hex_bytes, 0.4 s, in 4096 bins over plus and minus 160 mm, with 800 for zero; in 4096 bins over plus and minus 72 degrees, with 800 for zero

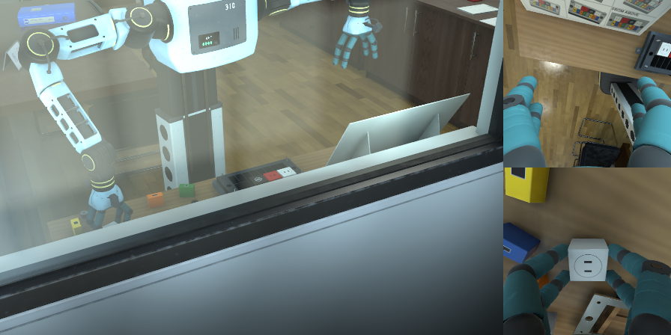R -406 929 1277, 0 100 0, 70 0 71, 42, tips 19 -27 132, 19 30 132, -19 30 132, -19 -28 132. L 302 628 1721, 0 100 0, -81 0 -59, 112, tips 19 66 131, 19 -66 131, -19 -66 131, -19 66 131. Base. Camera 966, -1 51 86, 100 3 0

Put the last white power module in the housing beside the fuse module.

7ED85065E7F88017CFCB580098B7298005CC68A8005C1689800A3167E8018047FF800800800000800800800800800800800800800800800800800800800
